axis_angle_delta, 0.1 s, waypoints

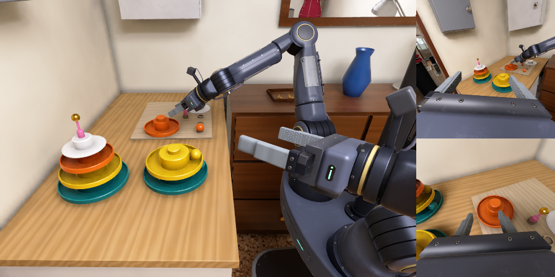R 524 -397 123, 76 -30 -57, -37 -93 0, 58. L 356 178 327, 67 -74 -7, -72 -63 -28, 110. Base. Camera 476 495 526, -7 -85 -52, -100 9 -1

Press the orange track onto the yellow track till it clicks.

right position: 1.5 -3.7 -0.3; rotation: -0.02 -0.03 -1.00 4.3
left position: 0.0 0.0 0.0
base: 0.0 0.0 0.1
